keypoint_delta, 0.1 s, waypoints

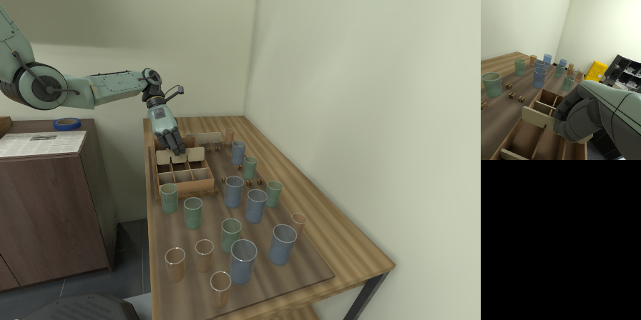R -179 413 746, 30 95 4, 29 -5 -96, 0, tips 19 46 148, 30 64 150, 9 65 149, -13 51 67. Base. Camera 1331, 5 50 86, 99 -10 0

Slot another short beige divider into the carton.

R500504500t501513495i499493497m499494497r500499501 B500500500
